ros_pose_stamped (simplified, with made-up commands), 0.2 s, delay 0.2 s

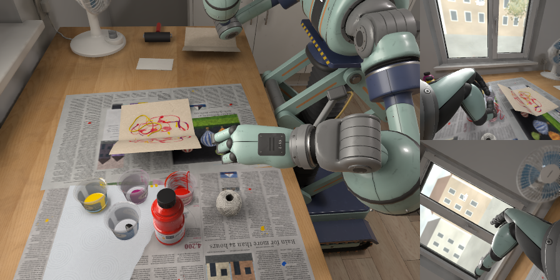R 572 21 1134, 54 82 17, 83 -55 5, 96, tips 15 -12 123, 21 106 124, 4 106 125, -13 107 122. L 419 462 951, 25 -59 -77, -97 -8 -25, 4, tips 18 -33 106, 18 -61 107, 6 -43 74, -10 -40 66. Camera 506 858 1358, -8 -71 -70, -100 8 3
right_pose: {position: {x: 0.5725, y: 0.0213, z: 1.1340}, orientation: {x: -0.558, y: -0.320, z: -0.683, w: 0.347}}
right_gripper: {position: 0.0960}
right_thumb: {thumb_x: 0.0149, thumb_y: -0.0120, thumb_z: 0.1231}
right_index: {index_x: 0.0211, index_y: 0.1056, index_z: 0.1242}
right_middle: {middle_x: 0.0039, middle_y: 0.1063, middle_z: 0.1253}
right_ring: {ring_x: -0.0126, ring_y: 0.1067, ring_z: 0.1216}
left_pose: {position: {x: 0.4191, y: 0.4617, z: 0.9510}, orientation: {x: 0.664, y: -0.668, z: 0.313, w: 0.127}}
left_gripper: {position: 0.0040}
left_thumb: {thumb_x: 0.0176, thumb_y: -0.0330, thumb_z: 0.1058}
left_index: {index_x: 0.0182, index_y: -0.0607, index_z: 0.1072}
left_middle: {middle_x: 0.0062, middle_y: -0.0433, middle_z: 0.0744}
left_ring: {ring_x: -0.0100, ring_y: -0.0403, ring_z: 0.0661}

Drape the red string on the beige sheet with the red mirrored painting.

right_pose: {position: {x: 0.5725, y: 0.0213, z: 1.1340}, orientation: {x: -0.557, y: -0.320, z: -0.683, w: 0.347}}
left_pose: {position: {x: 0.4458, y: 0.4504, z: 0.9236}, orientation: {x: 0.618, y: -0.753, z: 0.212, w: 0.080}}
left_gripper: {position: 0.0042}
left_thumb: {thumb_x: 0.0176, thumb_y: -0.0328, thumb_z: 0.1066}
left_index: {index_x: 0.0181, index_y: -0.0610, index_z: 0.1073}
left_middle: {middle_x: 0.0061, middle_y: -0.0429, middle_z: 0.0743}
left_ring: {ring_x: -0.0093, ring_y: -0.0403, ring_z: 0.0658}
